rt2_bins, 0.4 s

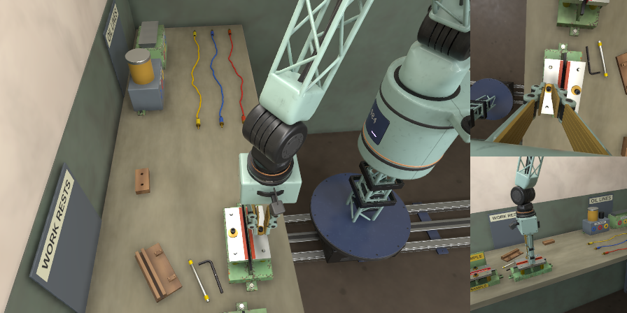R 609 393 99, 0 0 -100, 100 -6 0, 17. Base. Camera 718 784 849, -7 -64 -77, -100 10 0

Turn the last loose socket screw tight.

0 129 128 134 128 128 127 224 128 128 128
